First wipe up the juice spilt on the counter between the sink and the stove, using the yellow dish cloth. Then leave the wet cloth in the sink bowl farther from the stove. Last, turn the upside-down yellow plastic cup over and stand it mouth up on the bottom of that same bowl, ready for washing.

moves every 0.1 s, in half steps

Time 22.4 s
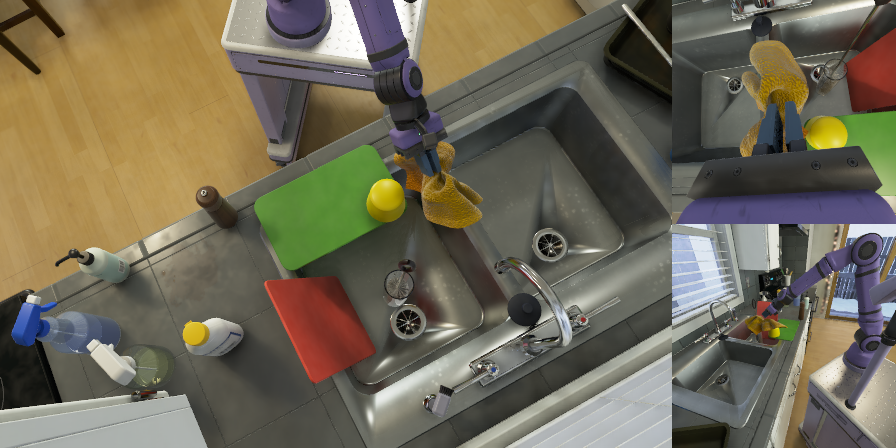C574 R542751344538567436414500449008e483659453

R608524533500482500500
R608526533500480500500
R608524533500480500500
R608524533500480500500
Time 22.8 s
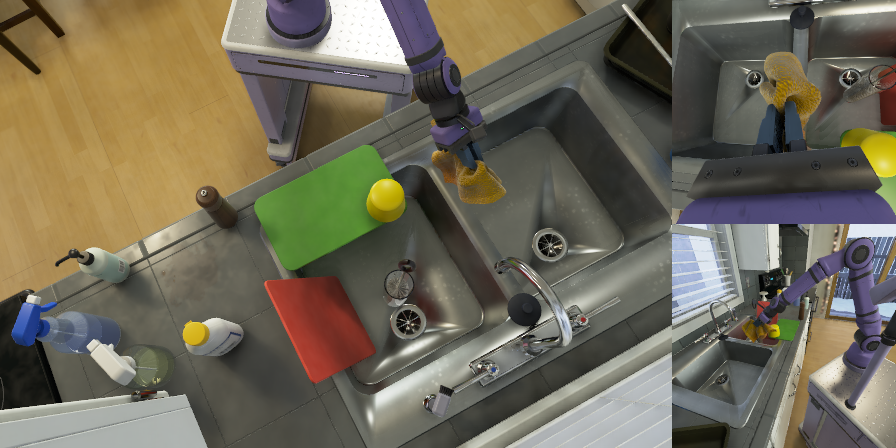C574 R565757351546567442422500438008e491662449

R611524533501480502500
R607524531501480502500
R608526535500478500500
R605526532500478500500
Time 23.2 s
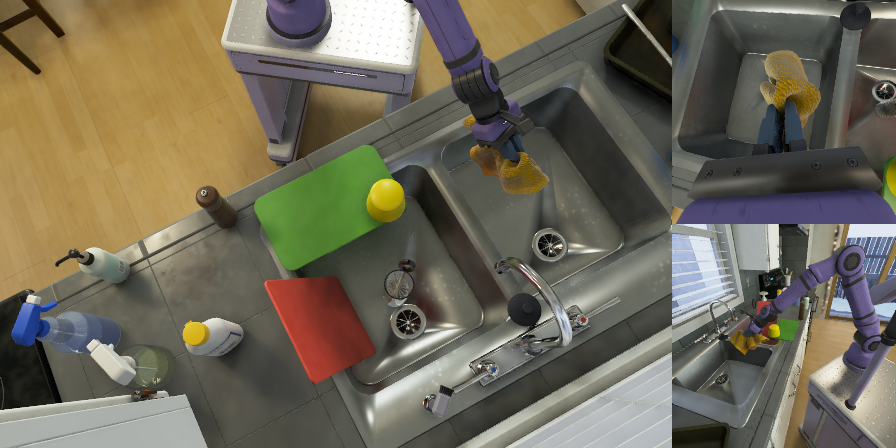C574 R588763358553568449431499427008e502668445

R607526531500480500500
R609526534500480500500
R602534532500480500500
R598540530500482500500
